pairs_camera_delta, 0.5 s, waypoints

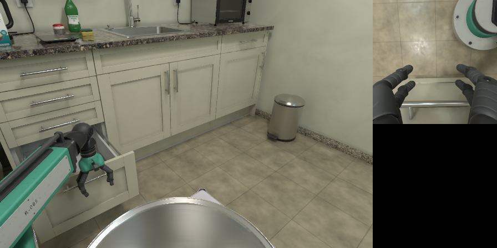R -371 261 966, 11 93 34, -79 29 -55, 87, tips 19 -52 147, 18 51 147, -18 52 147, -18 -51 146. Camera 1119, 1 -88 -48

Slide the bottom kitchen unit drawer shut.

position x=+0 y=+53 z=+29 rotation rx=-0.5 ry=+0.2 rz=-0.3 grip=-1 thumb thumb_x=+0 thumb_y=+0 thumb_z=+0 index index_x=+0 index_y=+0 index_z=+0 middle middle_x=+0 middle_y=+0 middle_z=+0 ring ring_x=+0 ring_y=+0 ring_z=+0
